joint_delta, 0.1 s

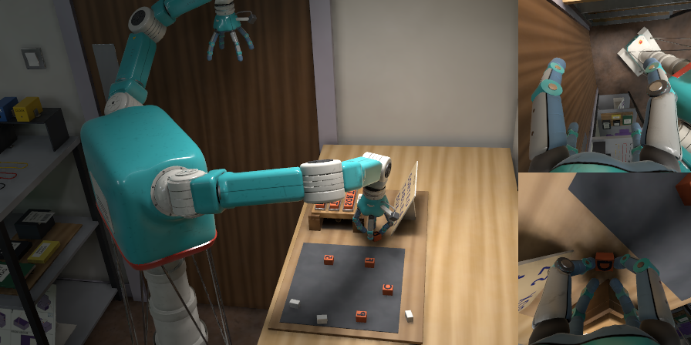R joints 87 59 -99 82 -72 64 76, 529 -308 33, -1 9 -100, -74 66 7, 32, tips 0 -25 123, 24 0 123, 0 20 122, -20 0 122. L joints 126 72 -88 85 -56 111 -47, 420 301 419, 0 0 -100, 0 -100 0, 126, tips 0 73 123, 73 0 123, 0 -73 123, -73 0 123. Torso joints 444. Base. Camera -295 -1533 1092, 33 80 -50, 89 -44 -11

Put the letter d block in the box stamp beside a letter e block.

R510507504503505513499483t500509497i487500496m500491497r509500497 B500500500
